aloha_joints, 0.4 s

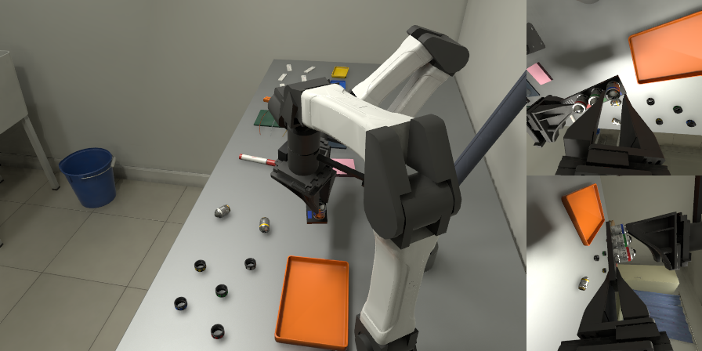R joints 20 -30 165 -22 37 66, 221 -70 133, 25 94 -23, -4 25 97, 7. L joints 54 1 96 69 83 28, 197 39 151, 3 -25 -97, 45 87 -20, 31. Camera 153 681 687, 19 -79 -59, -98 -22 -3
[0.949, 0.025, 1.684, 1.212, 1.453, 0.494, 0.41, 0.355, -0.527, 2.873, -0.385, 0.649, 1.151, 0.10]

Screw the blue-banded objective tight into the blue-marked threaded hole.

[0.873, -0.079, 1.816, 1.187, 1.434, 1.250, 0.41, 0.355, -0.527, 2.873, -0.385, 0.649, 1.151, 0.00]
